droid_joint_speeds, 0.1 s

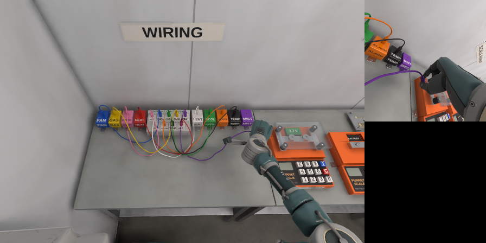R joints 88 84 -108 102 18 -46 75, 556 -514 127, 26 -34 -90, 88 -31 37, 2, tips 15 35 124, 16 59 126, 6 45 63, -10 43 56, -22 42 51. Torso joints 688. Base. Camera 114 -176 910, 54 -2 -84, -2 -100 1

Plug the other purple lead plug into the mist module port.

[-0.03, -0.31, 0.15, -0.39, 0.29, -0.07, 0.43, 1.00, 0.000, 0.000, 0.000, 0.000, 0.000, 0.000, 0.000, 0.000, 0.000, 0.000, 0.000, 0.000, 0.000, 0.000, 0.000, 0.000, 0.000, 0.000, 0.00]
